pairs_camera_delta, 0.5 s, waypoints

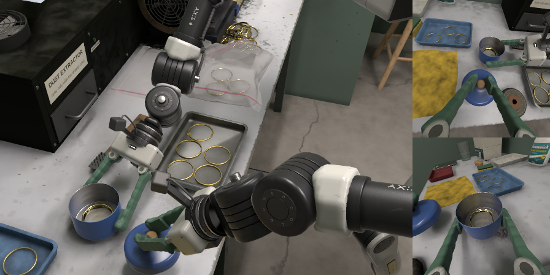R -209 146 893, -48 84 -24, -84 -37 39, 94. L -97 167 780, -62 30 72, 46 -61 65, 19. Camera 751, 1 -73 -68

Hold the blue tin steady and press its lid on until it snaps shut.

R: position x=+75 y=+47 z=-47 rotation rx=-0.1 ry=-0.1 rz=-0.1 grip=-10 | L: position x=-17 y=-43 z=-33 rotation rx=+0.1 ry=+0.2 rz=-0.1 grip=-18
